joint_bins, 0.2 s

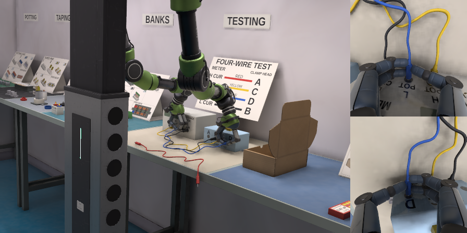R joints -21 14 66 -31 -90 -70, 515 -92 32, 0 14 -99, -7 99 14, 5, tips 0 -12 127, 12 9 130, -12 10 131. L joints -4 11 71 -32 -84 -85, 517 229 31, -2 -14 -99, 5 99 -15, 5, tips 0 12 126, 12 -9 130, -12 -11 130. Torso joints 821. Base. Camera -957 -1302 528, 68 71 -19, 73 -68 5

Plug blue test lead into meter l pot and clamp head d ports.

129 133 121 128 130 128 0 128 128 128 128 128 128 128 128 128 128 133 120 128 130 129 0 128 128 128 128 128 128 128 128 128 128 128 128 128
